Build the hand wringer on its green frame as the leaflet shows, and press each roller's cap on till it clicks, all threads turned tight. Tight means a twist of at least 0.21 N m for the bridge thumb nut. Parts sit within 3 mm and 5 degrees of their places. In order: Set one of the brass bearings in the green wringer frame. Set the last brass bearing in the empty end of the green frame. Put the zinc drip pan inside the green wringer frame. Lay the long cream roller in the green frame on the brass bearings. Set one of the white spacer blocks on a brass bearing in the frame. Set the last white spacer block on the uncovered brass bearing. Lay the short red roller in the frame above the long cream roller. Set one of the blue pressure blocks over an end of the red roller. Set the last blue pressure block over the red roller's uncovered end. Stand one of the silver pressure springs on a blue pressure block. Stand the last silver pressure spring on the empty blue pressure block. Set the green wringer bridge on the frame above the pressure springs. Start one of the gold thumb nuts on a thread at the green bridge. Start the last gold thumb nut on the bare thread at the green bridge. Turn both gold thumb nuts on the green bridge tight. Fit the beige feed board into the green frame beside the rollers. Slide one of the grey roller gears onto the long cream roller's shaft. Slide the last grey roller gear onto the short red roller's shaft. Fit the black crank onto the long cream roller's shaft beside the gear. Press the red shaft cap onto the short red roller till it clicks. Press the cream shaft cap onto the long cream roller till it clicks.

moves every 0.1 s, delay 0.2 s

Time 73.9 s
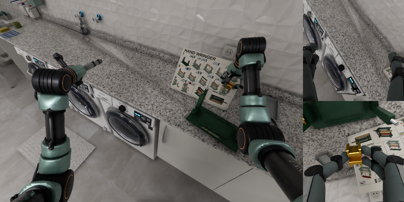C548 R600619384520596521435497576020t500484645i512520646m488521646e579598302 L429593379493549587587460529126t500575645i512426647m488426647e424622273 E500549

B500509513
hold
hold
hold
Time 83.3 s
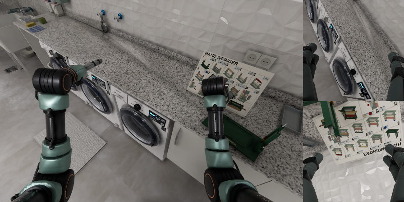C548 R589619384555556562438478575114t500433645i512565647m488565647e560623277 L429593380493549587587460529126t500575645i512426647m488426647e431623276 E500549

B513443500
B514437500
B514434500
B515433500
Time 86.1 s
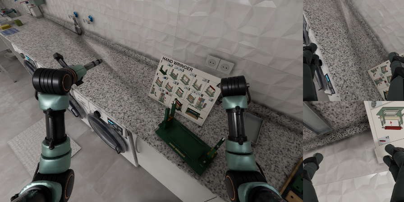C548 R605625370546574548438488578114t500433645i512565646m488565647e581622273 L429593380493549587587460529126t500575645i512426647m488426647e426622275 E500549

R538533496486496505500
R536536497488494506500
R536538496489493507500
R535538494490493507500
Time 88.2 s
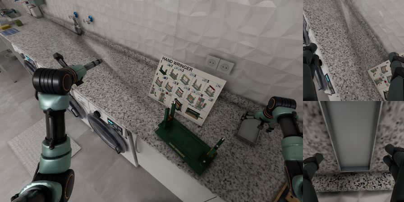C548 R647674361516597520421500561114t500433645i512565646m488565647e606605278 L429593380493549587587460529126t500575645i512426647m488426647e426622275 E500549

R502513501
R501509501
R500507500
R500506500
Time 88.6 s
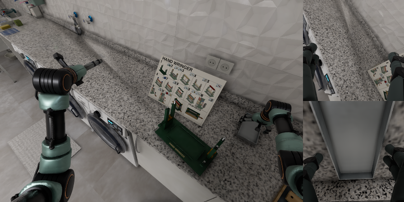C548 R649681363515597520421500561114t500433645i512565646m488565647e603603283 L429593380493549587587460529126t500575645i512426647m488426647e426622275 E500549

R500506500
hold
hold
hold
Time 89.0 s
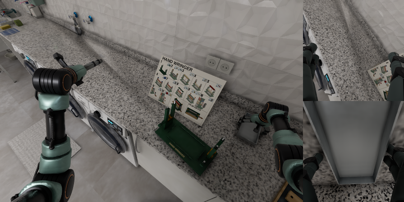C548 R650684364516597520421500561114t500433645i512565646m488565647e602601287 L429593380493549587587460529126t500575645i512426647m488426647e426623275 E500549

hold
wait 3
R498498498
hold
hold
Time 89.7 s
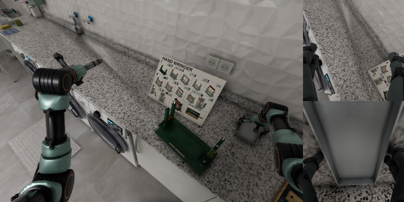C548 R649684363516597520421500561114t500433645i512565646m488565647e602601286 L429593380493549587587460529126t500575645i512426647m488426647e426622275 E500549

hold
Rt500509500i500491500m500492500
Rt500513500i500487500m500488500
Ri500488500m500489500
Rt500507500i500494500m500501500
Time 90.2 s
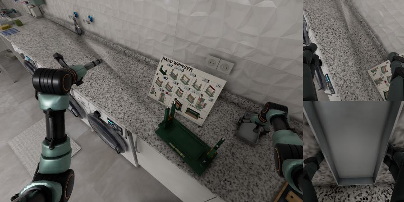C548 R649684363516597520421500561102t500440645i512559646m488559647e602601286 L429593380493549587587460529126t500575645i512426647m488426647e426622275 E500549

Rt500498501i500497501m500498501
Rt500506502i500492501m500492501
Rt500514502i500486502m500485501
Rt500516502m500487501
R499496498t500519500i500483500m500485500
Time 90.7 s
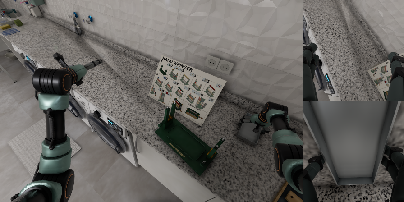C548 R649684363516597520421500561095t500443646i512555647m488555647e602601286 L429593380493549587587460529126t500575645i512426647m488426647e426622275 E500549

R500489498
R500479499
R499470499i500485500
R499468498
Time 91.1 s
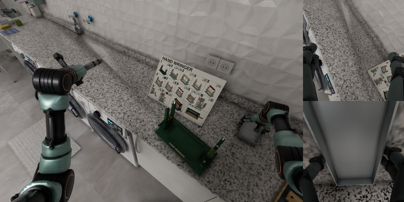C548 R649679363516597520421500561095t500443646i512554647m488554647e603603283 L429593380493549587587460529126t500575645i512426647m488426647e426622275 E500549

R499473498
R498483498
R499491499
hold
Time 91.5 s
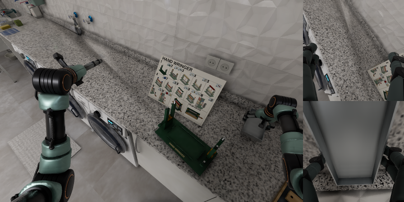C548 R649671363516597520421500561095t500443646i512554647m488554647e606603279 L429593380493549587587460529126t500575645i512426647m488426647e426622275 E500549

hold
hold
B496501500
B484504499
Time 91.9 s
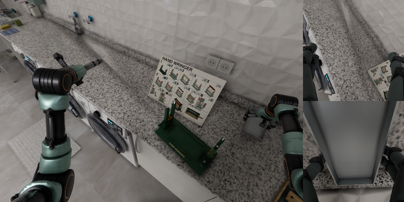C548 R649671363516597520421500561095t500443646i512554647m488554647e606603279 L429593380493549587587460529126t500575645i512426647m488426647e426622275 E500549

B468508499
B456512498
B453513498
B459511498
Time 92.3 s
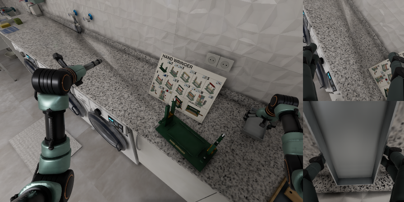C549 R649671361516597520421500561095t500443646i512554647m488555647e606603275 L428593378493550587587461530126t500575645i512426647m488426647e424622271 E500549

B475507499
hold
R501506511
hold
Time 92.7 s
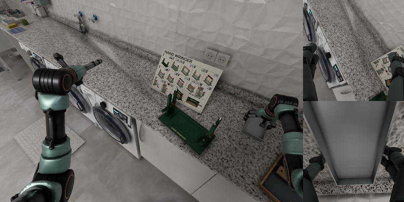C548 R650669365516596521421500561095t500443646i512554647m488554647e607603283 L429592381493548587587460529126t500575645i512426647m488426647e427623279 E500549

hold
hold
hold
hold
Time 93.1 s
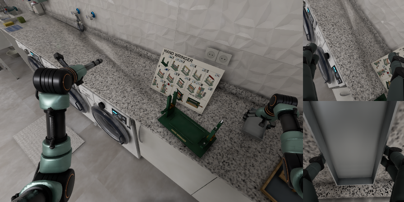C549 R649671362516597520421500561095t500443646i512554647m488554647e606603277 L429593379493549587587460530126t500575645i512426647m488426647e425622273 E500549

hold
hold
hold
R490497501499505501500
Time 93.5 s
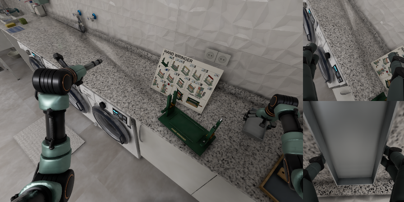C548 R649671363516597520421500561095t500443646i512554647m488554647e606603280 L429593380493549587587460529126t500575645i512426647m488426647e426622276 E500549

R479494501499510501500
R464492505498518502500
R454490508497524503500
R447489511497527503500
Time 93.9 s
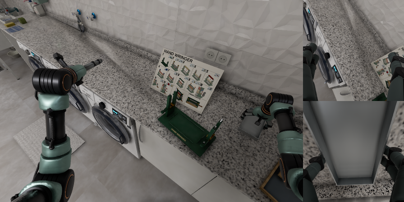C548 R639669366517597515433500575095t500443646i512554647m488554647e602605281 L429593380493549587587460529126t500575645i512426647m488426647e425623275 E500549

R445490510498527502500
R445490509499527502500
R445490506499528502500
R445488505499528502500
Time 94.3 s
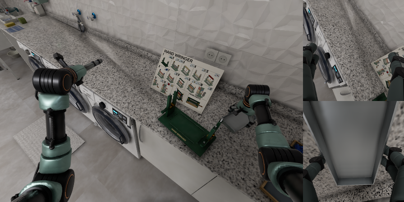C548 R617666369517598505467501594095t500443646i512554647m488554647e591608287 L429593380493549587587460529126t500575645i512426647m488426647e426622275 E500549

R446488505500527501500
R445488505500527501500
R445489505501527501500
R445490506502526501500
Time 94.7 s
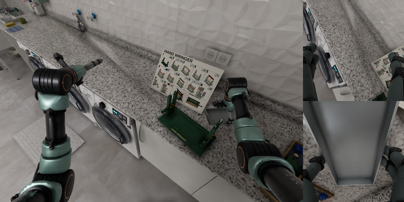C548 R598663371517599499501501600095t500443646i512554647m488554647e577609293 L429593380493549587587460529126t500575645i512426647m488426647e426623275 E500549

R444492506503526501500
R445492505503526501500
R445493502502527500500
R450496492500528499500
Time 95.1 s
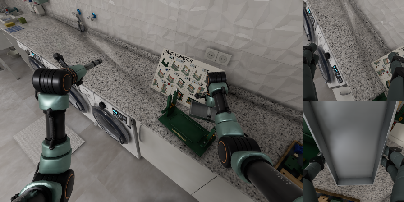C548 R575660374515599497538498592095t500443646i512554647m488554647e564608296 L429593380493549587587460529126t500575645i512426647m488426647e426623275 E500549

R456500482497527498500
R465510476493522496500
R474517476492516495500
R487525485494508497500
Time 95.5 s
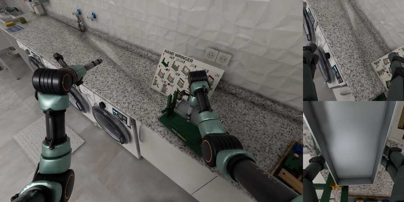C548 R556661369515598487569499572095t500443646i512554647m488554647e552607297 L429593380493549587587460529126t500575645i512426647m488426647e426623275 E500549

R496530493
R501527499
R501522498
R500511498
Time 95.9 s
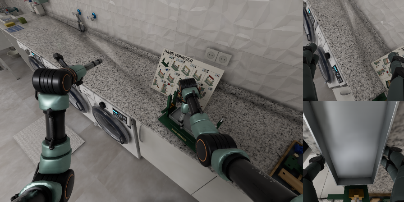C548 R553672365517596480574501567095t500443646i512554647m488554647e550606297 L429593380493549587587460529126t500575645i512426647m488426647e426623275 E500549

R500502498501500500500
R500498499
hold
hold
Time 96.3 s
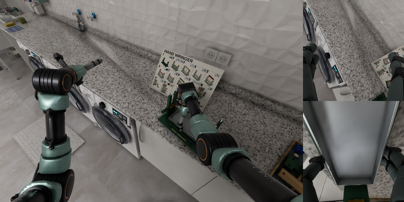C548 R553676365517597481574500567095t500443646i512554647m488554647e550606298 L429593380493549587587460529126t500575645i512426647m488426647e426622275 E500549

hold
hold
hold
R501498499
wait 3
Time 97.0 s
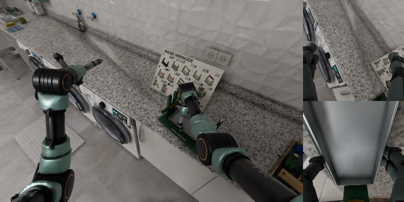C548 R553676365517597481574500567095t500443646i512554647m488554647e550606298 L429593380493549587587460529126t500575645i512426647m488426647e426622275 E500549

R501499498
R502501498500500501500
R502503497499501502500
R502503498
R501504498
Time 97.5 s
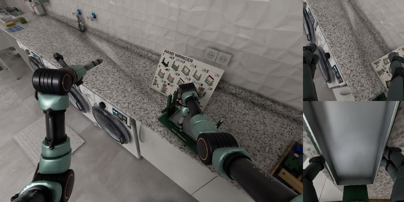C548 R553677365516597480574502567095t500443646i512554647m488554647e551606298 L429593380493549587587460529126t500575645i512426647m488426647e426622275 E500549

R500504498
R500504498
R500504498
R501504498
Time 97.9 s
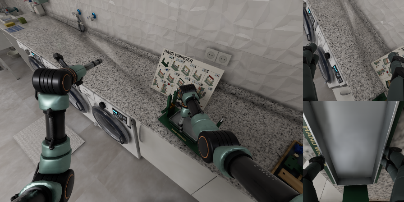C548 R553680365515597480574502567095t500443646i512554646m488554647e551604299 L429593380493549587587460529126t500575645i512426647m488426647e426622275 E500549

R501504498
R501498498t500518501
hold
hold
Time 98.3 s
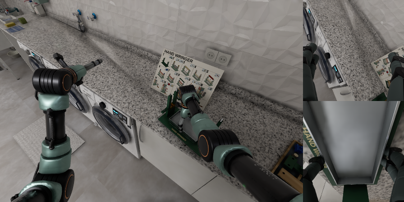C548 R554680365516597480574501567095t500442646i512554646m488554647e552604300 L429593380493549587587460529126t500575645i512426647m488426647e426623275 E500549

R500498498
hold
hold
R501499498t500511501i500492501m500492501
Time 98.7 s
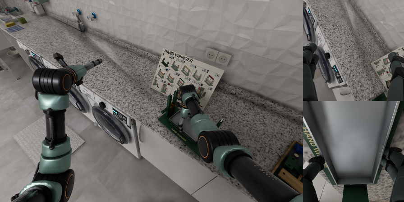C548 R553680365516597480574502567095t500442646i512554646m488554647e551605299 L429593380493549587587460529126t500575645i512426647m488426647e426623275 E500549

Rt500501500i500499500m500499500
Rt500499500i500501500m500501500
Rt500498500i500503500m500503500
Rt500497500i500504500m500504500
Rt500494500i500509500m500507500
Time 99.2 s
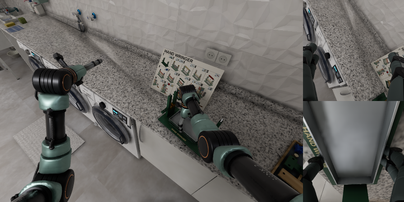C548 R554680365516597480574502567098t500440646i512555646m488555647e552605299 L429593380493549587587460529126t500575645i512426647m488426647e426622275 E500549

Ri500508500
Rt500498500i500505500m500505500
hold
hold
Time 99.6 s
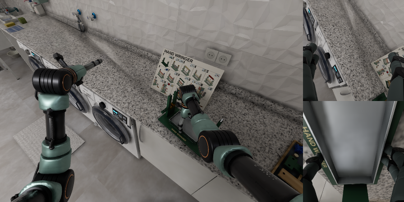C548 R553680365515597480574502567111t500434646i512564646m488562647e551604299 L429593380493549587587460529126t500575645i512426647m488426647e426622275 E500549

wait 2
R500490498
R500480498
R501466499501499500500
R505455501501498500500
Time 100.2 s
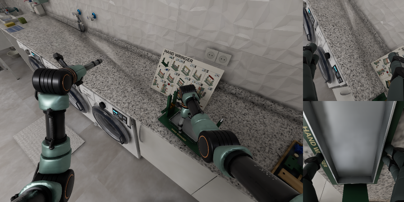C548 R553676365515597480574502567112t500435646i512564646m488564647e551606298 L429593380493549587587460529126t500575645i512426647m488426647e426622275 E500549

R518455508502495502500
R532459517504492504500
R543464524505489505500
R547467525506488505500
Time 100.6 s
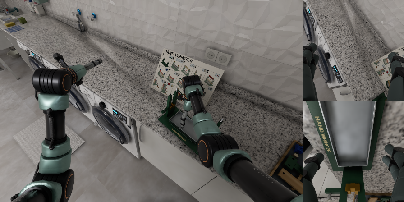C548 R560659369514598485570501572112t500435646i512564646m488564647e556606298 L429593380493549587587460529126t500575645i512426647m488426647e427623275 E500549

R547468523507488504500
R542470519507489503500
R531475514505491502500
R519484508503494502500
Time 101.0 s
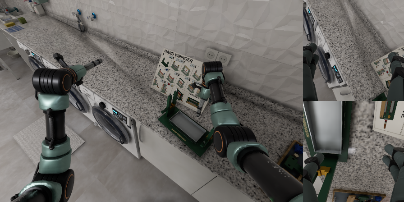C548 R576648378510599494558499582112t500435646i512564646m488564647e568600303 L429593380493549587587460529126t500575645i512426647m488426647e426622275 E500549

R509491504502497501500
R503497500
hold
hold
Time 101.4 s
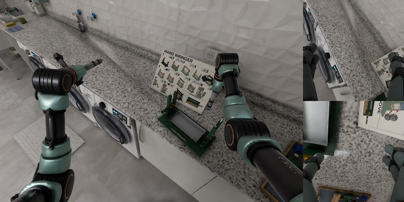C548 R584642382508600499552497586112t500435646i512564646m488564647e572597304 L429593380493549587587460529126t500575645i512426647m488426647e426623275 E500549

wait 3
R499499499
hold
hold
R500499498
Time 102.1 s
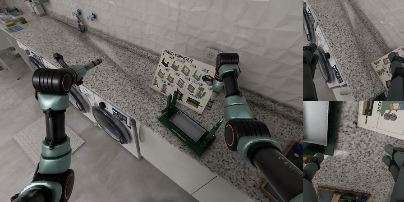C548 R584642382508600499552497585112t500435646i512564646m488564647e571598304 L429593380493549587587460529126t500575645i512426647m488426647e426622275 E500549

hold
B501499497
B504495488
B508490475
B513485462
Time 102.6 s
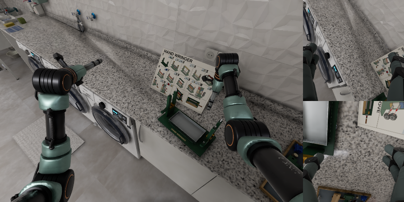C548 R584642382508600499552497585112t500435646i512564646m488564647e572598305 L429593380493549587587460529126t500575645i512426647m488426647e427623275 E500549

B517480450
B520475439
B522472432
B524470426
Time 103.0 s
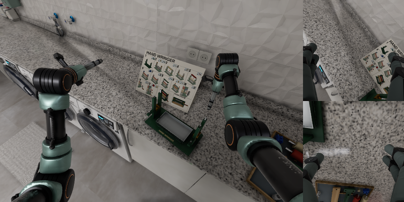C548 R584642382508600499552497585112t500435646i512564646m488564647e573597304 L429593380493549587587460529126t500575645i512426647m488426647e428622275 E500549

B525468421
B525467420
B524467421
B524469425
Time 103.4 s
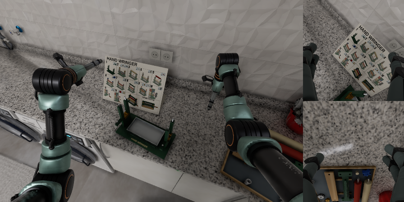C548 R584642382508600499552497585112t500435646i512564646m488564647e572598304 L429593379493549587587460529126t500575645i512426647m488426647e427622275 E500549

B522473432
B519476440
B516480450
B512485462
